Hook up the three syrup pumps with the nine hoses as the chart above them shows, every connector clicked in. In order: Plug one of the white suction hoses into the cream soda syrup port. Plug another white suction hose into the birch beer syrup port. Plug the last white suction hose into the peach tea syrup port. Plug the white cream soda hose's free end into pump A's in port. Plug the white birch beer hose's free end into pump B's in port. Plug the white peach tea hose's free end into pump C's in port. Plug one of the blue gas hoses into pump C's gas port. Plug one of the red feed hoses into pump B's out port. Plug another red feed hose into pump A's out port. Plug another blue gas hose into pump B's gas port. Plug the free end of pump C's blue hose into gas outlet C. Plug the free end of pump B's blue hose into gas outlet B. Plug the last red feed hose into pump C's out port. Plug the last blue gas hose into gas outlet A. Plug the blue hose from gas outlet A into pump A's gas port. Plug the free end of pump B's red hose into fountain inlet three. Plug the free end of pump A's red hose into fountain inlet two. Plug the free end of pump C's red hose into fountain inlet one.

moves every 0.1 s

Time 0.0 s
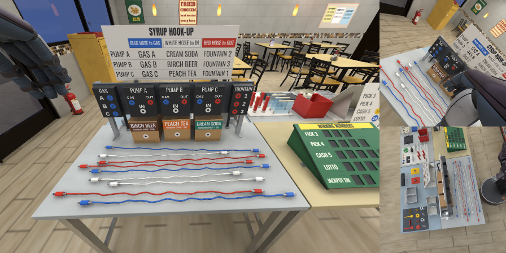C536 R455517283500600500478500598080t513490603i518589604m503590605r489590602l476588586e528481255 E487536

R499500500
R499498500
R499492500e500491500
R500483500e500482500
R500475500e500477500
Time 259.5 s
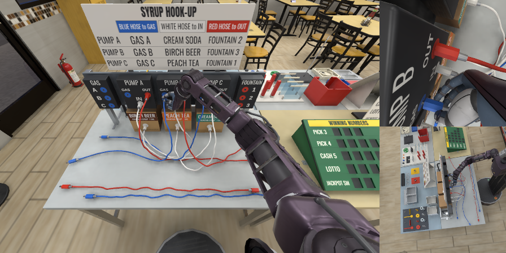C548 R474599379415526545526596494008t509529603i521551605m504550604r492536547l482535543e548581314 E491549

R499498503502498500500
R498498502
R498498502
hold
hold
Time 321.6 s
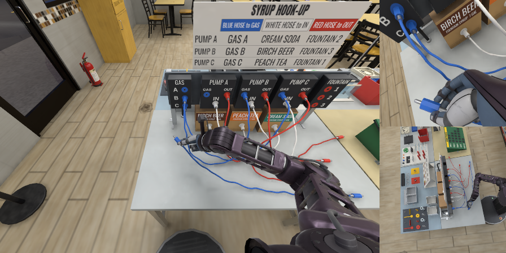C549 R494614333409541509538570561010t513525605i520549605m505547605r492534548l482534544e583597286 E491549

R506466529482516518500
R505468531482516518500
R504469533482515518500
R503470535482515518500
R503471535482516518500
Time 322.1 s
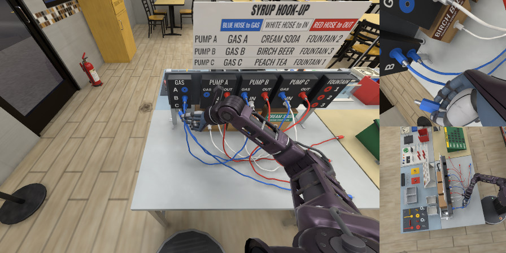C549 R497598350405517526523594525010t513526605i520549605m505547605r492535547l482535543e581592292 E491549

R502476536482516518500
R501483538482516518500
R500490538484514515500
R499497534489510510500
R499500524494506505500
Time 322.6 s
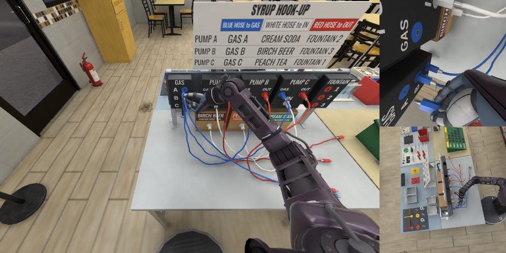C549 R498591369410502544501600496010t513526604i520549605m505547605r492535547l482535543e572591299 E491549

R499501511
R499500502500501500500t503515495i499493497m500492496r500501500
Rt502512496i499494498m500494497
hold
Rm499493497
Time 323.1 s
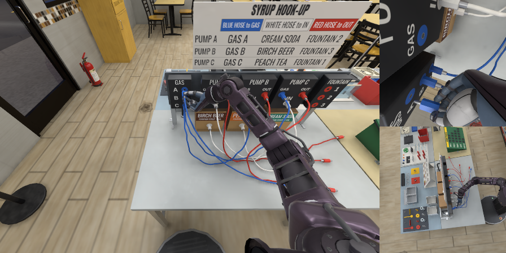C549 R497591371411502546500600496010t513525604i520550605m505547605r492536547l482535543e570591300 E491549

hold
hold
R499499498
hold
R499499498
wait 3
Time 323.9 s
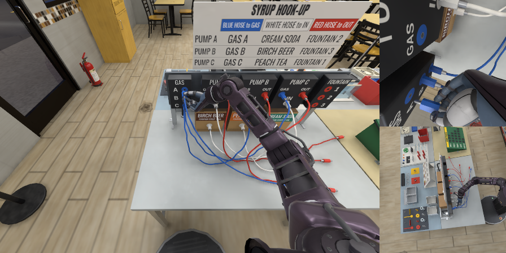C549 R497591371411502546500600496010t513525604i520550606m505547605r492536547l482535543e570591300 E491549

R499500500499505500500
R499501502499509500500
R498501503499508500500
R499500504
R499499504
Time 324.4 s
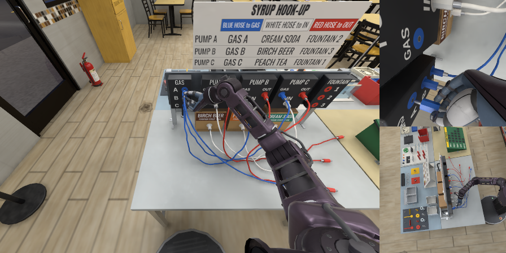C549 R498592373416503554500600494010t513525604i520550606m505547605r492536547l482535543e570591300 E491549

R499499505
R499499506
R499499507
Rt503513496i499493497
Rt504515496i499492497m500492496
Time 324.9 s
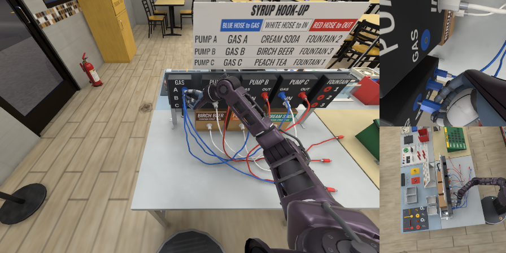C549 R497592376415503553500600494010t512525604i520549605m504547605r492536547l482535543e568591302 E491549

Rt504517495i499491497
Rm500491496
Rt504518494
hold
hold
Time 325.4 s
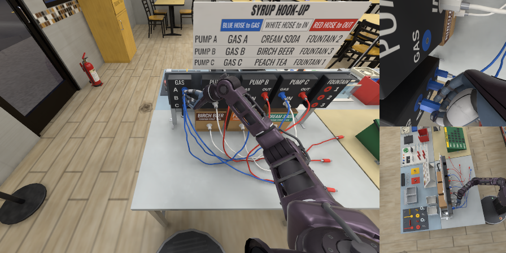C549 R498592376415503553500600494009t513526604i521549605m505547605r492536547l482535543e568590301 E491549

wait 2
R500499503500501500500t504521492i497489495m499489494
R500499504499501500500t505529486i496485493m499485491
R500499506t506530486
R500500507498501500500t506531486i498484493m500484491
R500499509498501500500t506530486i498483493
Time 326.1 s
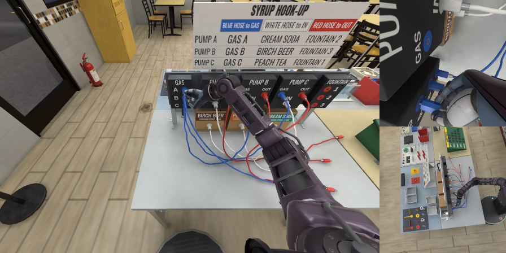C548 R498592377416504554500600493009t512527604i520549605m505547605r492536547l482535543e567590303 E491549

R500499511498501500500
R500499513
R499499513499501500500
R499499513498501500500t506531485
R499499510
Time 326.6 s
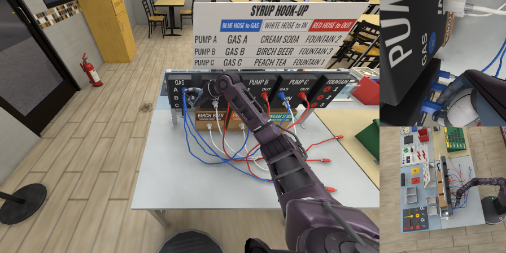C548 R498592379415506553500599489009t510527604i515550605m504548606r492536547l482535543e566588305 E491549

R500499510498501500500
hold
R499499505501502500500
R498500501503502501500
R498500498504501501500
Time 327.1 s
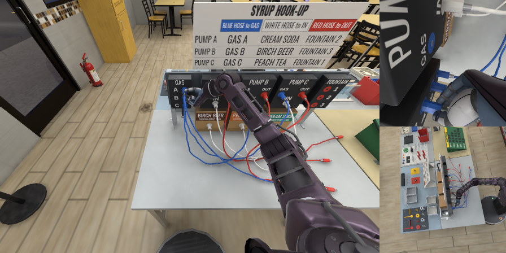C548 R498592379416506554500599488009t510527604i515550605m504548606r492536547l482535543e566589304 E491549

R497500497
hold
R498499498
Rt504528488i502485494m500485492
Rt504529486i502484493
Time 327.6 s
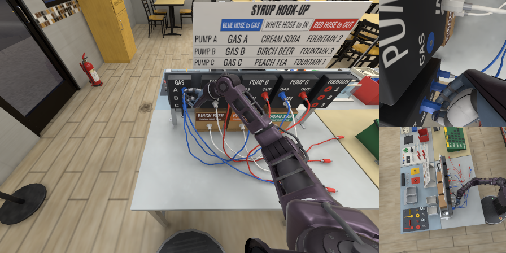C549 R498592377416504554499600491009t511527604i518549605m502547606r492536547l482535543e567590302 E491549

Rt504527488i501485494m501486492
R498499498t502514496i499493498m503492496
Rt499500500i497500500m503500500
Rt500498500i497502500m502502500
Rt500496500i497504500m500504500
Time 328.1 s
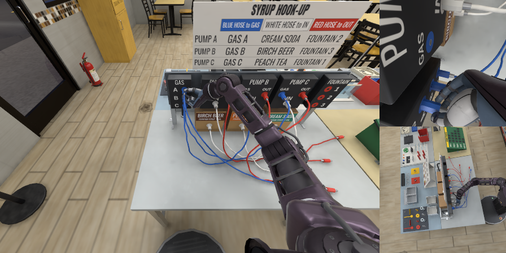C549 R497592377416504554499600491013t511525604i518551606m503549606r492536547l482535543e567590302 E491549

Rt500491499i499510499m500512499r500500501l500500501
Rt501484500i500519499m501519499r500497503l501498502
Rt501489500i502514499m502515499r500498505l500499504
Ri502506500r500499503l500499503
Rt500499500i502500500r500500502
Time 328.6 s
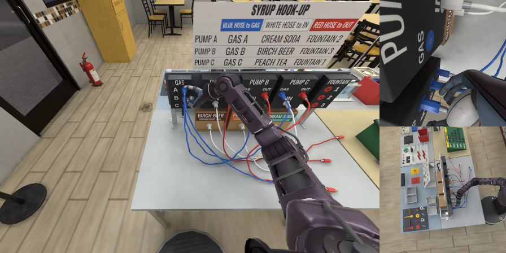C549 R497592377416504554499600491043t512511604i518568605m504566605r492534551l482533546e567590302 E491549

Rr500499502l500500501
Rt500501500m501502500r500500502l500500501
Ri501500500m501502501r500500502l500500501
R506499496501500499500l500500501e510498497
R519498490m501502501r500500502l500500501
R531492481505499500500m500501500l501500502
R538482471511498500500m500500499
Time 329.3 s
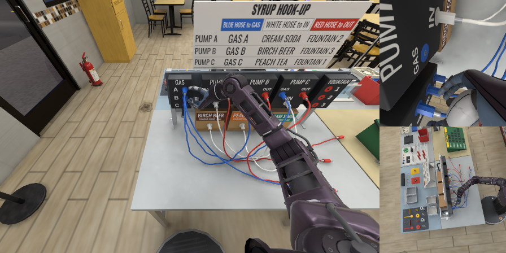C549 R505590373416503554500600493043t512512604i520567605m506568606r492533555l482533549e574589298 E491549

R543478465515497498500
R548480465517495496500m500499500
R554484468517494494500
R558488472516494492500
R562492476515494490500
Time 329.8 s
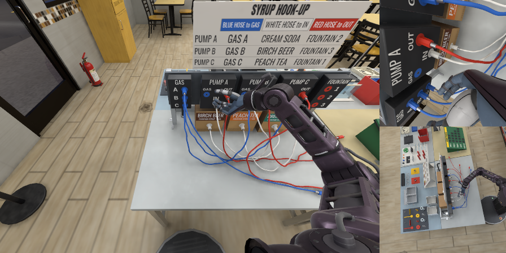C549 R530582357412496548507598521043t512512604i520567605m506567605r492533555l482533550e599584278 E491549

R563495480514494488500
R563496483514494486500
R560496486513494485500e522470462
R560497487511494484500e511491468
R562498487510495482500e503511474
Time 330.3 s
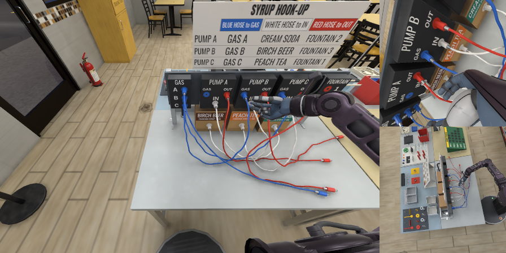C549 R561580349408508539526586543043t512512604i520567605m506567605r492533555l482533550e613570257 E491549

R565498487509495481500
R565498487509495480500
R565499486508495478500e502499486
R563499485506495477500e505488485
R563499484505495475500e507480486
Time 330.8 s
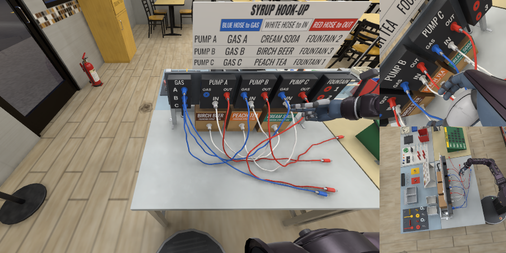C549 R594580341413536533549565559043t512512604i520567605m506567605r492533555l482533550e614572248 E491549

R562501482505495473500e505485485
R556506477504494472500e503491482
R549513469503494470500e501499475
R539522462502493469500e497511468
R529529458501493469500e493520463
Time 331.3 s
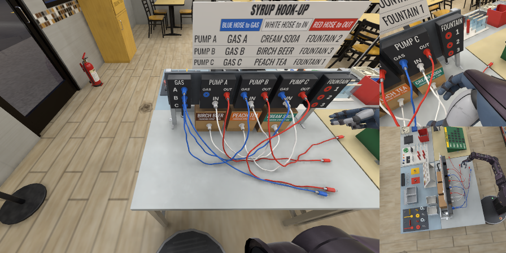C549 R621586328436571528565531569043t512512604i520567605m506567605r492533555l482533550e615569238 E491549

R521536457500492470500e489524460
R514542462499491471500e486526462
R508547467498490471500e483526464
R505550471497489471500e480528469
R503550475496489471500e478529474
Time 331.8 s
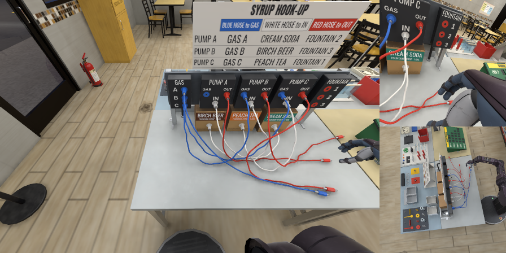C549 R630608310476595520561499580043t512512604i520567605m506567605r492533555l482533550e607582219 E491549

R502550478496488472500
R501551479495487472500
R501549481495486473500
R501550484494485474500
R501550489494484475500
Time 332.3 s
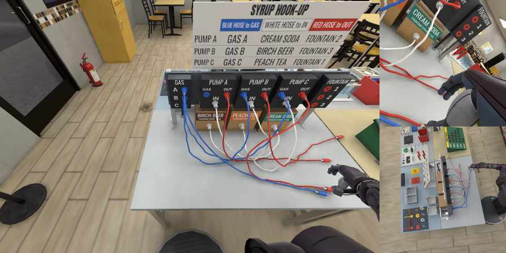C549 R633634299520597511535482592043t512512604i520567605m506567605r492533555l482533550e597592209 E491549

R500546495494485478500
R500541498495489485500
R500530500497493492500
R500514501499497497500
R499503501
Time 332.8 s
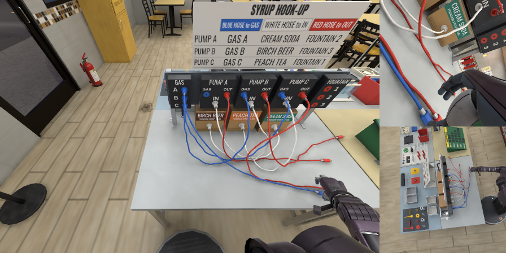C549 R634651297541591510514483598043t512512604i520567605m506567605r492533555l482533550e593598209 E491549

hold
hold
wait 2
R499500502
R500499502
R500499502
